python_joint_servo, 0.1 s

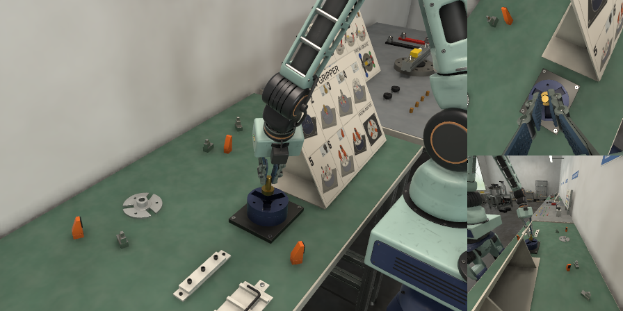R joints 11 21 38 139 108 -37 133, 394 47 975, 29 -28 -91, -71 -71 -1, 14. Torso joints 430. Base. Camera -88 747 1573, 54 -64 -54, -76 -65 0
arm.servo_j([0.194, 0.369, 0.667, 2.433, 1.890, -0.650, 2.330])
arm.gripper.move(0.014)
torso.move(0.430)
base.move(0.000, 0.000, 0.000)

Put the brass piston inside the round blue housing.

arm.servo_j([0.184, 0.381, 0.662, 2.440, 1.876, -0.649, 2.352])
arm.gripper.move(0.000)
